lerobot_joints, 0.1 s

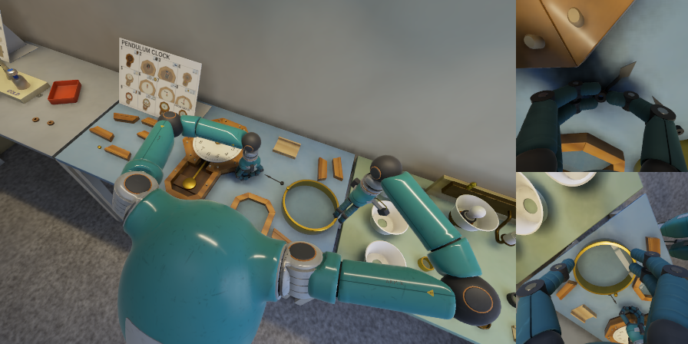R joints 83 111 -42 128 115 -92 -103, 352 -348 198, 0 1 -100, -85 53 0, 80, tips 0 -49 145, 12 48 146, -12 48 146. L joints 96 44 -73 106 -100 88 31, 451 52 3, 1 1 -100, 61 -79 0, 8, tips 0 14 129, 12 -10 131, -12 -13 131. Torso joints 406. Base. Camera -109 -154 907, 55 16 -82, 38 -92 7
{"right_j1.pos": 83.4, "right_j2.pos": 111.5, "right_j3.pos": -42.2, "right_j4.pos": 128.3, "right_j5.pos": 115.2, "right_j6.pos": -91.8, "right_j7.pos": -103.2, "right_grip.pos": 64, "right_thumb_x.pos": 0.0, "right_thumb_y.pos": -49.2, "right_thumb_z.pos": 145.3, "right_index_x.pos": 11.5, "right_index_y.pos": 48.2, "right_index_z.pos": 146.1, "right_middle_x.pos": -11.5, "right_middle_y.pos": 48.1, "right_middle_z.pos": 146.3, "left_j1.pos": 96.3, "left_j2.pos": 44.4, "left_j3.pos": -72.6, "left_j4.pos": 106.4, "left_j5.pos": -100.3, "left_j6.pos": 87.7, "left_j7.pos": 30.5, "left_grip.pos": 6, "left_thumb_x.pos": 0.0, "left_thumb_y.pos": 14.0, "left_thumb_z.pos": 128.8, "left_index_x.pos": 11.5, "left_index_y.pos": -9.6, "left_index_z.pos": 130.6, "left_middle_x.pos": -11.5, "left_middle_y.pos": -12.6, "left_middle_z.pos": 130.6, "t1.pos": 405.9, "forward.pos": 0.0, "left.pos": 0.0, "turn_left.pos": 0.0}

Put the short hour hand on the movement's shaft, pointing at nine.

{"right_j1.pos": 83.2, "right_j2.pos": 111.4, "right_j3.pos": -42.5, "right_j4.pos": 128.4, "right_j5.pos": 114.9, "right_j6.pos": -91.6, "right_j7.pos": -103.1, "right_grip.pos": 64, "right_thumb_x.pos": 0.0, "right_thumb_y.pos": -49.6, "right_thumb_z.pos": 145.3, "right_index_x.pos": 11.5, "right_index_y.pos": 48.6, "right_index_z.pos": 146.1, "right_middle_x.pos": -11.5, "right_middle_y.pos": 48.2, "right_middle_z.pos": 146.4, "left_j1.pos": 97.3, "left_j2.pos": 44.8, "left_j3.pos": -72.8, "left_j4.pos": 106.6, "left_j5.pos": -99.1, "left_j6.pos": 87.8, "left_j7.pos": 30.7, "left_grip.pos": 5, "left_thumb_x.pos": 0.0, "left_thumb_y.pos": 13.4, "left_thumb_z.pos": 128.4, "left_index_x.pos": 11.5, "left_index_y.pos": -9.4, "left_index_z.pos": 130.5, "left_middle_x.pos": -11.5, "left_middle_y.pos": -11.5, "left_middle_z.pos": 129.3, "t1.pos": 407.4, "forward.pos": 0.0, "left.pos": 0.1, "turn_left.pos": 0.0}
